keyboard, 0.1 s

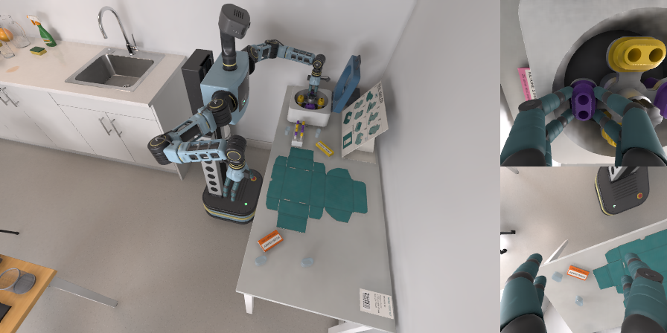R -52 823 545, 0 100 0, 56 0 83, 112, tips 19 -66 131, 19 66 131, -19 66 131, -19 -66 131. L 407 983 1385, 0 100 0, -26 0 -97, 25, tips 19 20 131, 19 -21 131, -19 -20 131, -19 20 130. Base. Camera 1094, -1 79 61, 100 1 0

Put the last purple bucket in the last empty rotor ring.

L> x14 thumb 0 8 4 index -1 -15 7 middle -1 -13 6 ring -1 14 7
